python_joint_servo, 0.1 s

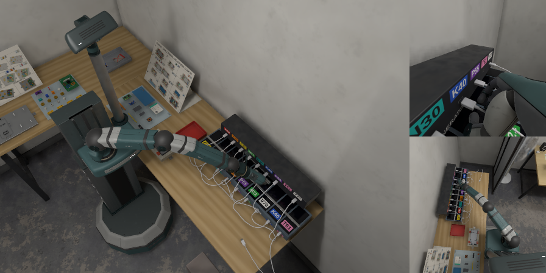R joints -42 75 46 8 51, 658 581 112, -3 59 -80, 100 6 1, 13, tips 17 27 106, 17 67 108, 7 43 74. Torso joints 711. Base. Camera 1127 -161 1703, -45 35 -82, 64 76 -3
arm.servo_j([-0.729, 1.313, 0.810, 0.138, 0.883])
arm.gripper.move(0.013)
arm.move_thumb(0.017, 0.027, 0.106)
arm.move_index(0.017, 0.067, 0.108)
arm.move_middle(0.007, 0.043, 0.074)
torso.move(0.711)
base.move(0.000, 0.000, 0.000)

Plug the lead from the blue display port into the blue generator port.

arm.servo_j([-0.729, 1.313, 0.810, 0.139, 0.883])
arm.gripper.move(0.012)
arm.move_thumb(0.017, 0.027, 0.107)
arm.move_index(0.017, 0.065, 0.108)
arm.move_middle(0.007, 0.044, 0.073)
base.move(0.000, 0.000, 0.001)
